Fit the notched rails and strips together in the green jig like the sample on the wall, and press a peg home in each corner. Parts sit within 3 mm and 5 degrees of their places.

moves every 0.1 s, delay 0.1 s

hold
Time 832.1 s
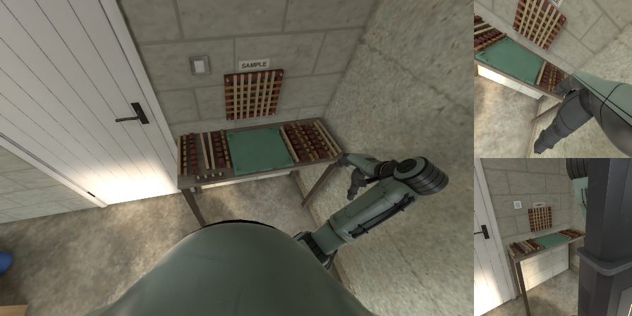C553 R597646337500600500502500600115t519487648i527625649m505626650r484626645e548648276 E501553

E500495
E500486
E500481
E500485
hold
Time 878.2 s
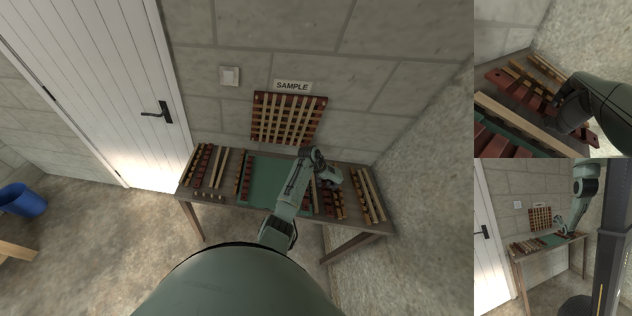C549 R605685373510599499598490485012t519533649i521577650m508553579r486549571e527646300 E501549

R483473513500487500500m500500497r500501497
R476484518500481500500
R473494521500477500500
R472499521500476501500m500501499r500502499
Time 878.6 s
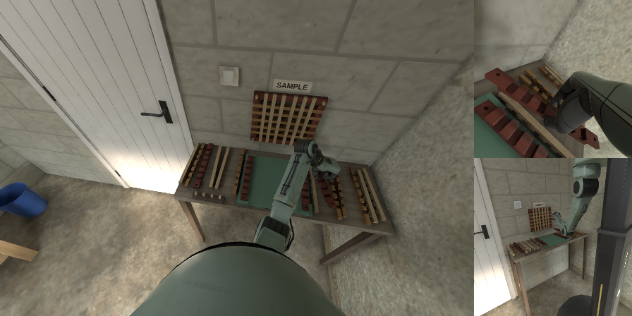C549 R596677380510599501599490511012t520533649i521577650m508553576r486550568e524649298 E501549

R472500522500476501500
R472499522500477501500
R472500522500477501500
R472500523500476501500
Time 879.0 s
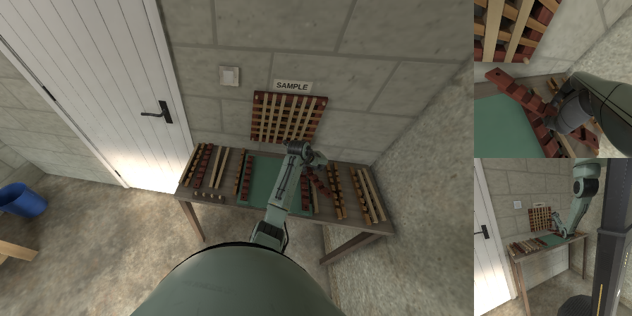C549 R583677390508600503589491546013t520533649i521577650m508554576r486552568e520651296 E501549

R472500522501476501500
R472500522501477501500
R472500522500477501500
R473500522500476501500
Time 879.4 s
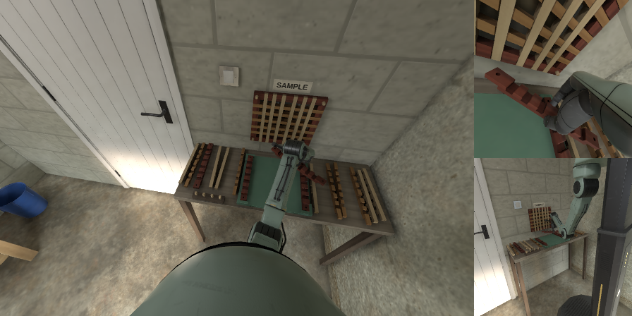C549 R571677400506600506567492574013t520533649i521577650m508554576r486552568e519651297 E501549

R472500522500476501500
R472499523501476501500
R473501522501477501500
R476504520500479501500
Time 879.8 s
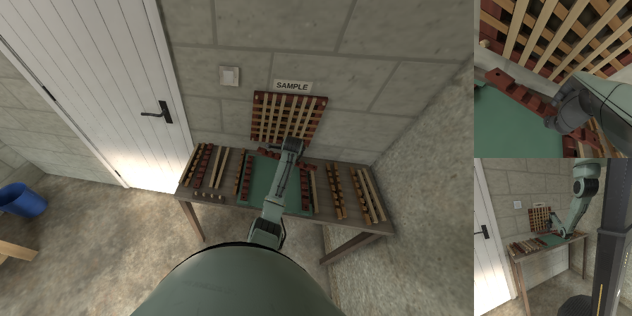C549 R558677410503600507536492593013t520533649i521577650m508554576r486552568e519649300 E501549

R480507516500483501500
R486510511501489501500
R492510506501494501500
R497508502
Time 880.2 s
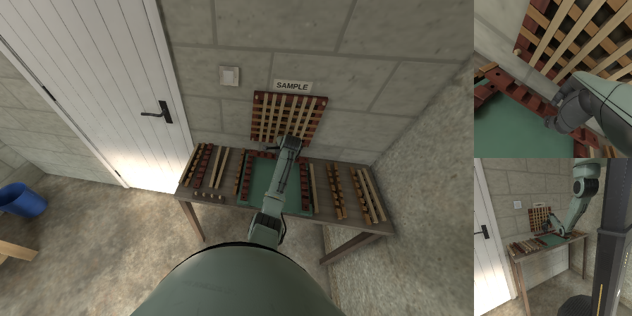C549 R552681415501600507518493598013t520533649i521577650m508554576r486552568e520647302 E501549

R500506500500499500500
R501506499
R501504500
hold
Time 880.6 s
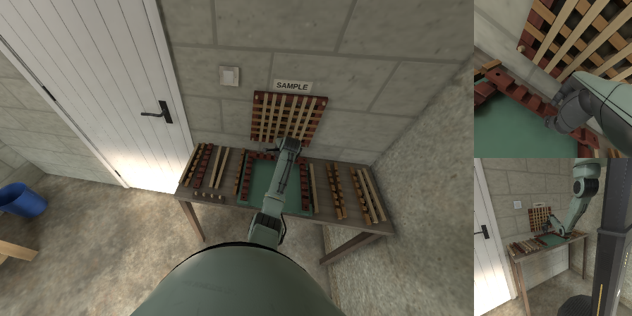C549 R552684415501600507517493598013t520533649i521577650m508554576r486552568e520647302 E501549

hold
hold
R500502501499500500500
R500504502497500501500
R500505502496500501500
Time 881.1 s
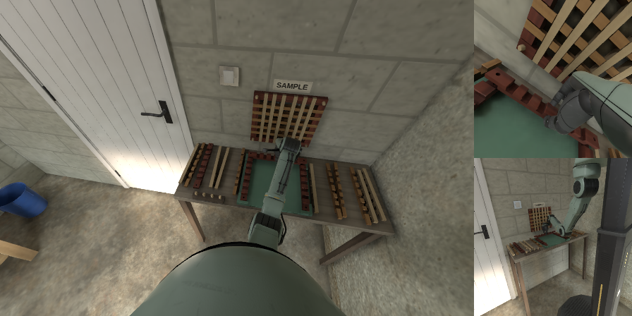C549 R552685415501600506517494598013t520533649i521577650m508554576r486552568e520646303 E501549

R500504501
R500504499499500500500
R499502499
R499501498
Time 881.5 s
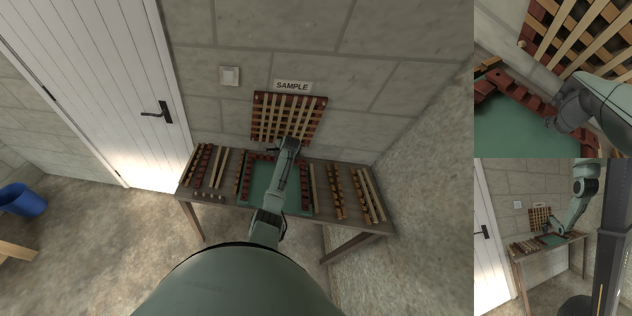C549 R552687415500600502518497598013t520533649i521577650m508554576r486552568e520646304 E501549

R499501498
R500501498
R500502499
R500504499503500500500
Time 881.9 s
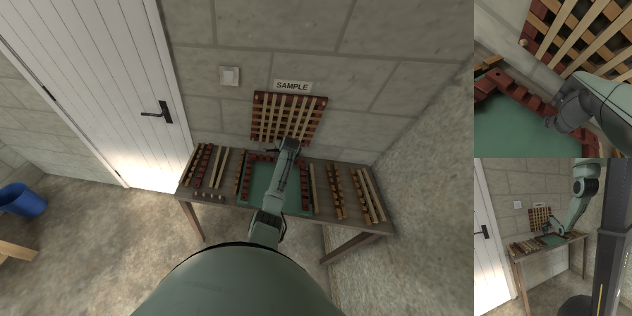C549 R552687415500600503518497598013t520534648i521577650m508554576r486552568e520646304 E501549

R500506498506500499500
hold
hold
hold
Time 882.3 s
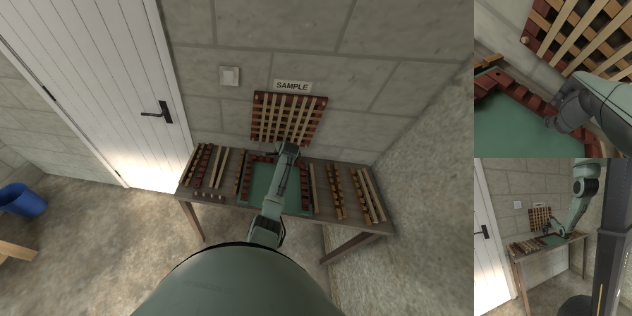C549 R552689414501600508517492598013t520534648i521577650m508554576r486552568e519649301 E501549

hold
R500500500t501508498i501493498
Rt499500500i500499500
Rt500499500i500501500
hold
Rt500499500i500501500
Ri500501500
Rt500498500i499503500
hold
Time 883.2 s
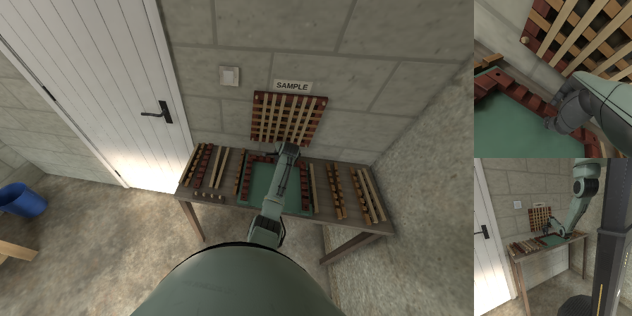C549 R552689415501600508517492598017t519531649i520580650m508554576r486552568e519649301 E501549

Ri500502500m500500501r500500501
Rm500499506r500498505
R500499500m500498509r500499506
R500498500m500498509r500499506
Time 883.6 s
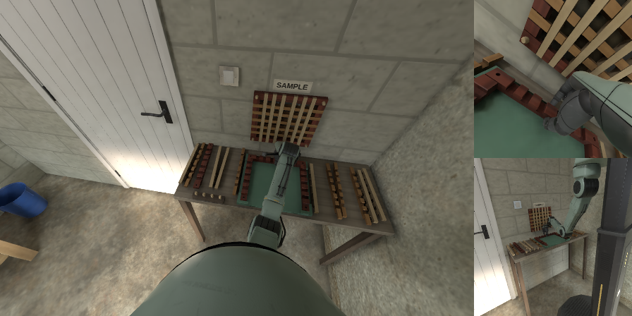C549 R552689414501600508517492598019t519530649i520582650m508553579r486551571e519649301 E501549

R500494500m500500506r500499506
R500489500m499500505r500498505
R500486500r500498504
R499485500
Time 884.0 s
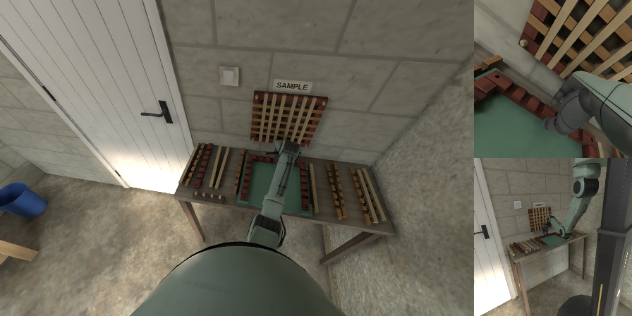C549 R552686415501600508517492598018t519530649i520582650m508552588r486549578e519648301 E501549

R500487500
R500494500m500501501r500500501
hold
hold
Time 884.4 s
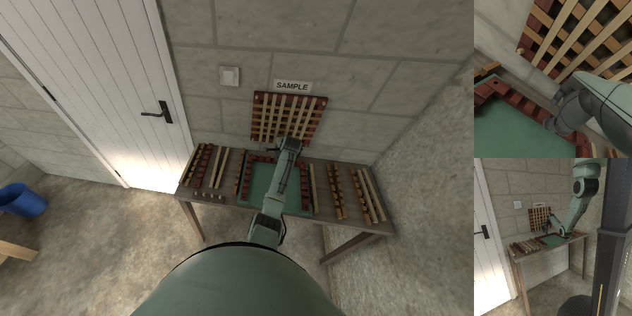C549 R552682415501600508517492598018t519530649i520583650m508552589r486548579e520648302 E501549

R493494500500498500500t500503500i500495500
R485488499500494500500t500505500i500494500
R471488499500488499500i500494500
R458492499499483499500t500504500i500496500
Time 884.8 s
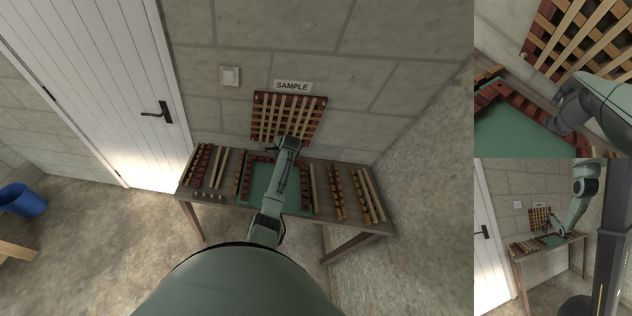C549 R547679414501600508511492599013t519533649i521578651m508553590r486548580e518648302 E501549

R449497499499480499500t500501500i500497499
R445499499499478499500t500506499i501492498m500500498r500500498
R443500499499477499500t500502500i500499500m501500500r501500500
R443500499500477499500t500502500i500498500m500499500r500500499
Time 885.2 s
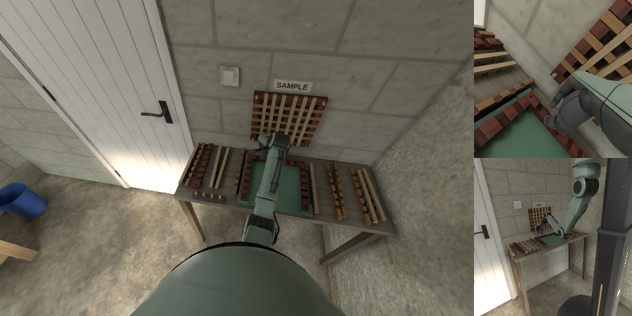C549 R525677414501600507480493598006t519537648i521572649m508553589r486549579e512649302 E501549

R443500499500477500500t500499501i499504501m500500501r500500501
R443500499499477500500
R443499499499477499500
R443500498500477499500i500501500
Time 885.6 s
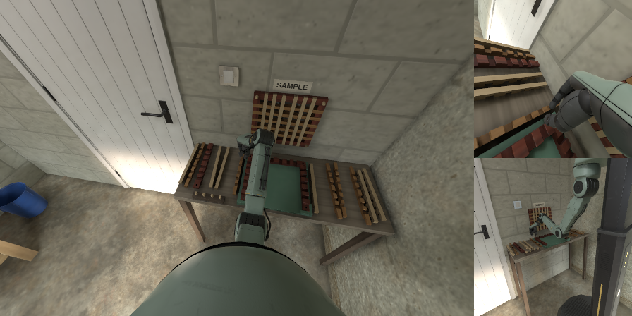C549 R499677413501600507447494585007t519537649i521574650m508553590r487549580e506648306 E501549

R443500499500477500500
R443500499500477500500
R443500499501478499500
R443500499501478499500
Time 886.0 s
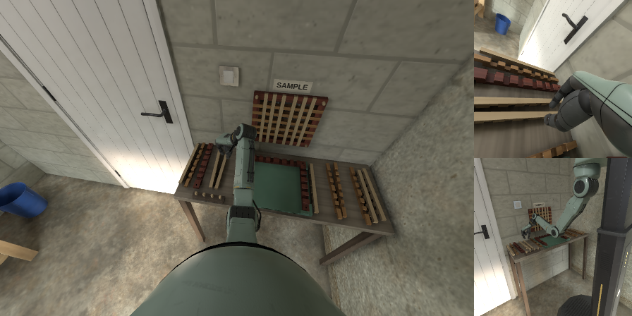C549 R474677412500600508421495562008t519537649i521575650m508553590r487549580e498644311 E501549

R443501498500477500500
R445503499500478500500
R450509499501480500500
R457515499501483500500
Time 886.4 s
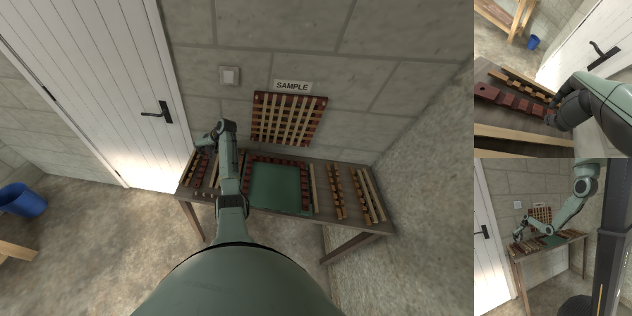C549 R449679412499600508405497532008t519537649i521575650m508553590r487549580e488636319 E501549

R472519499501489500500
R486518499501494501500
R496511500
hold
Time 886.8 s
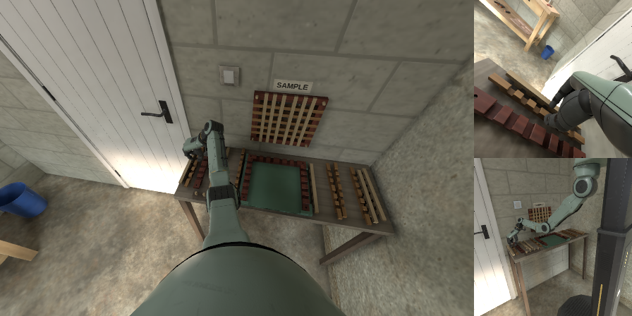C549 R439686411498600509401497517008t519537649i521575650m508553590r487549580e485633321 E501549

R501500500500500500500
hold
R500501500
R500505500
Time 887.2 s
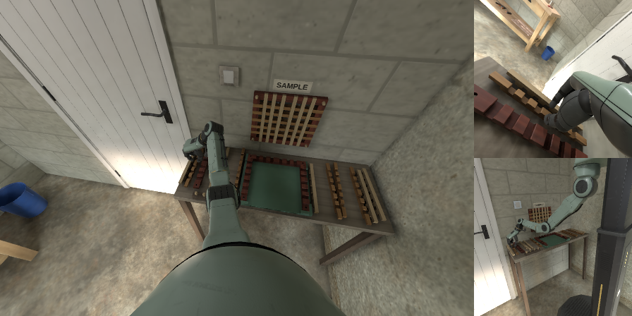C549 R439686411498600509401496517008t519537649i521575650m508553590r487549580e485633321 E501549

R501510501
R501511501
R500509500
R500507500
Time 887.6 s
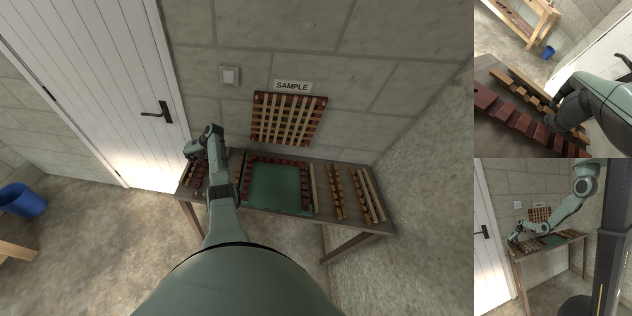C549 R439690412498600509401496517008t519537649i521575650m508553590r487549580e485633321 E501549

R500505500
R500502500
R500500500500500499500
Rt500500499
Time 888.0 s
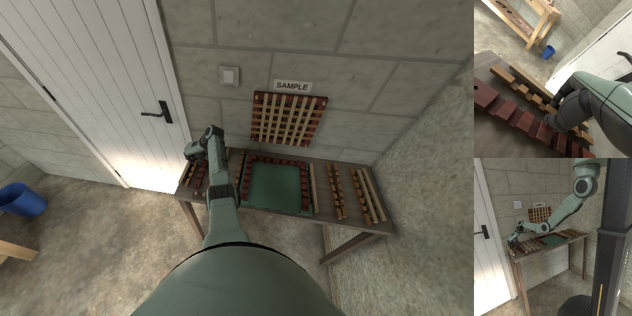C549 R439692412498600509401497517007t519537649i521575650m508553590r487549580e485632322 E501549

R500500500
Rt500502500i500499500
Rt500504500i500496500
Ri500495500
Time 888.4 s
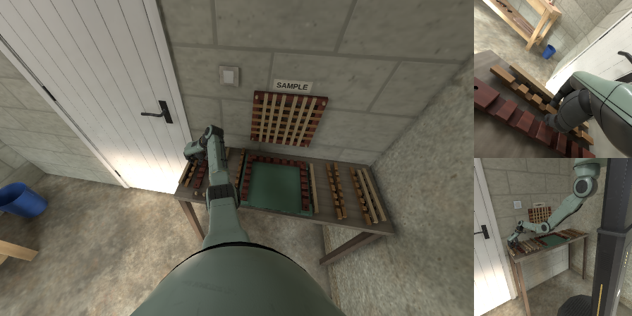C549 R439692412499600509401497517005t520539649i521574650m508553590r487549580e485632322 E501549

Rt500505500i501495500
Rt500501499i500498499
Rt500506498i501494498m500500498r500500498
Rt501509497i502490497m500499496r500500496
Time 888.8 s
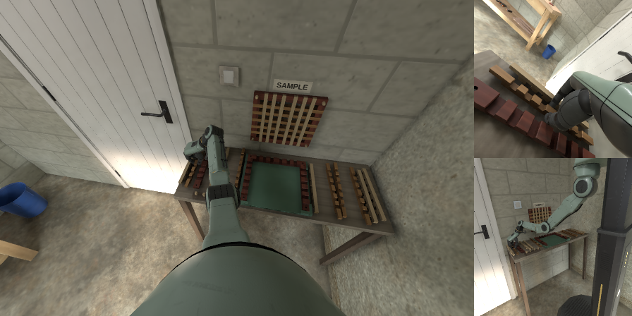C549 R439692412499600509401497517003t519540648i521572650m508553589r487549579e485632322 E501549

Rt501511497i502490497
Rm500500496r500500496
R500496500t501511497i501490497m500500496r500500497
R500492500m500500496r500500497
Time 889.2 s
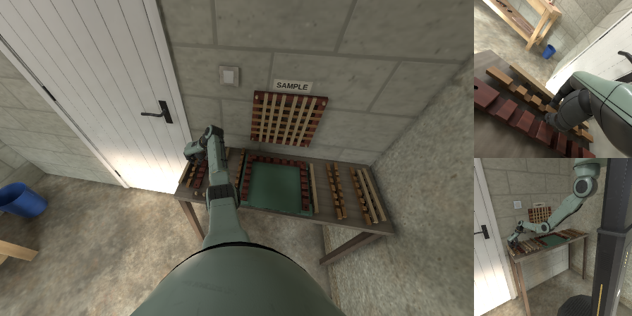C549 R439692412499600509401497517002t519541648i522571650m508552584r487549574e485632322 E501549

R500486500m500500496r500501497
R501480499
R510473499500504501500m500500496r500501497
R522470498500509502500
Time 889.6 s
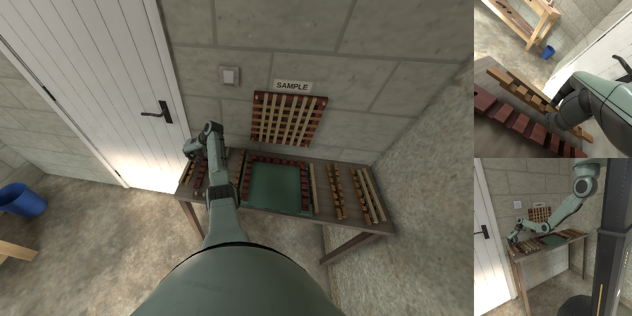C549 R441683411498600510402497519002t519541648i521571650m508553580r487550571e486634320 E501549

R538478497500516503500m500500497r500501497
R551490496500521503500
R557499495501523504500t502510497m500501498r500501498
R558501496502524504500
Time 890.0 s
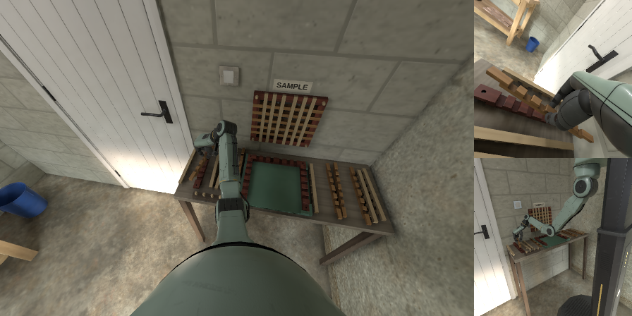C549 R460677410496599512412491546002t519541648i521571650m508553577r487551568e495644311 E501549

R559501495502525503500
R558500495502524502500
R557500495502524502500
R558501495502524502500
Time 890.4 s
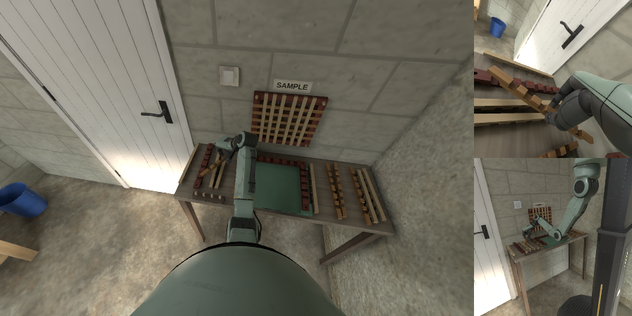C549 R486677408497599516435485575002t520541648i521571650m508553576r487551568e503652299 E501549

R558501495503524502500
R557501495503524502500
R557501495503525501500
R558500496504525500500
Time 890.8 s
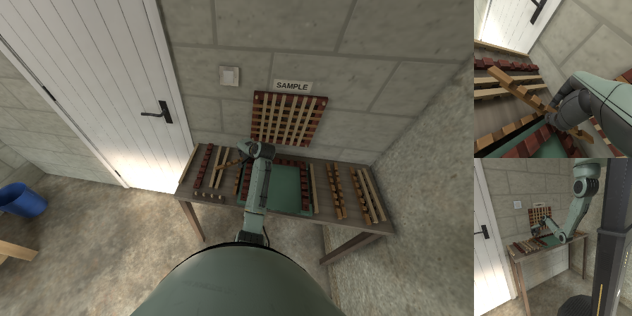C549 R511677406500598521467480592002t520541648i521571650m508553576r487551568e508657290 E501549

R557500496504524500500
R556501495504524500500
R554501495504523499500
R551501496503522499500
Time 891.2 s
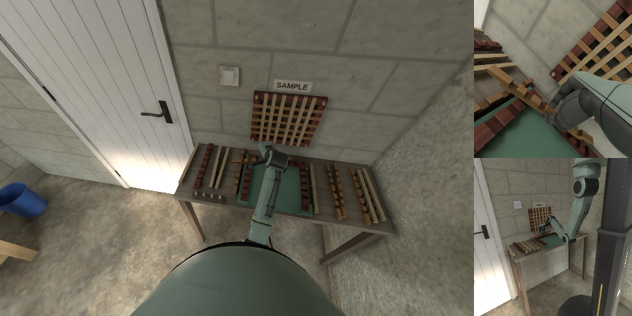C549 R536677404507596526501474597002t520541648i521571650m508553576r487551568e510659284 E501549

R540503497502518499500
R528505498502513498500
R516506499501507498500
R506507500
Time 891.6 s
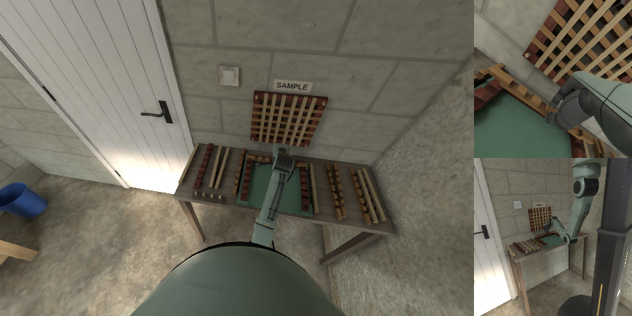C549 R549679403513596526520472594002t520541648i521571650m508553576r487551568e511659283 E501549

R501506501
R499506500
hold
hold
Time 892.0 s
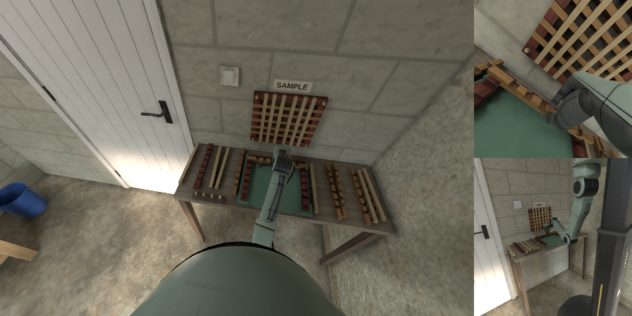C549 R550681403514596526520472594002t520541648i521571650m508553576r487551568e511660282 E501549

hold
R500504501502500499500
R500508501503499499500
R500511500
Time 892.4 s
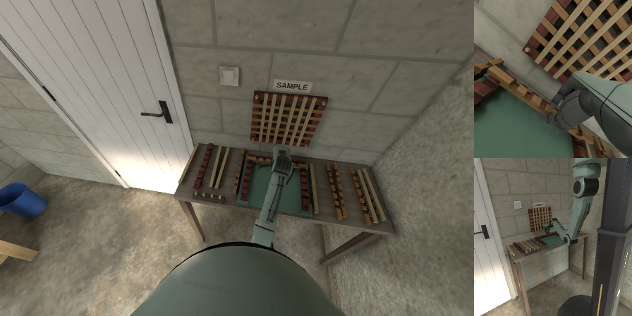C549 R549683404514595528519469593002t520541648i521571650m508553576r487551567e511660281 E501549

R500510499
R500508499
R500505499
R500502498
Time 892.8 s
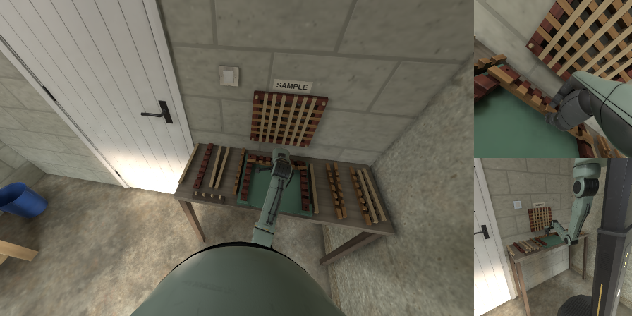C549 R550687404514595529519469593002t520541648i521571650m508553576r487551567e510661280 E501549

R499501497
R499501496
R499501496
R500501497499500500500
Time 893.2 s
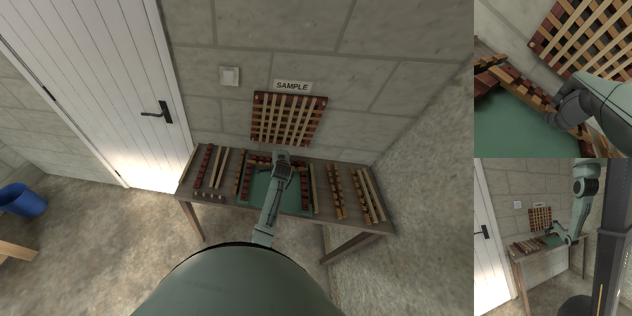C549 R549687402514595529519469593002t520541648i521571650m508553576r487551567e510661278 E501549

R500501498496500501500
R500501501492500502500
R500501503489500502500
R500502503488500502500
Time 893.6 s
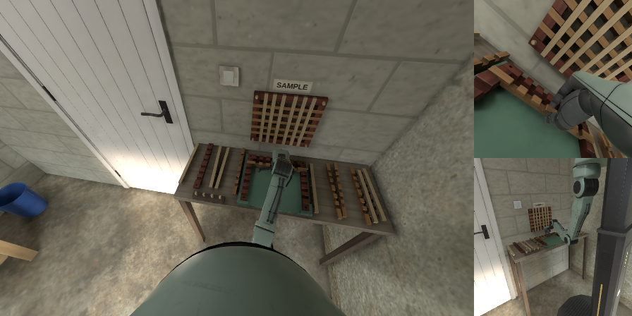C549 R549688402512597519520479596002t520542648i521572650m508553576r487551567e512659283 E501549

R500502503489500502500
R501501503492500501500
R501501502494500501500
R500501501
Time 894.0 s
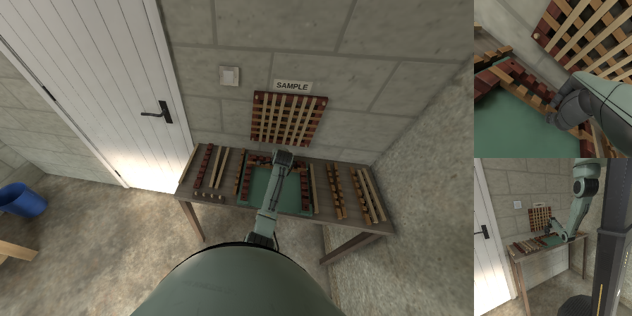C549 R549689402510599506520492598002t520542648i521572650m508553576r487551567e514656291 E501549

R500500501499500500500
hold
hold
Rt501505499i501494498
R500500500t500501500i500501500
